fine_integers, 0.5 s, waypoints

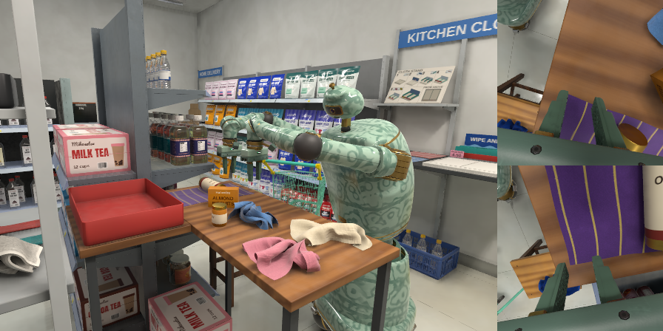R 615 -259 70, 1 -3 -100, 95 32 0, 32. L 553 -66 80, 0 1 -100, 90 43 0, 32. Base. Camera 915 1070 374, -28 -94 -20, -96 28 2
61519,-25917,6965,18165,25339,-308,3212,55335,-6583,8011,-16770,-26467,-87,3204,0,0,0

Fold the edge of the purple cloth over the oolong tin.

61148,-26294,3577,18258,25520,-38,3212,56807,-10868,3788,-18378,-25480,-129,3204,0,0,0
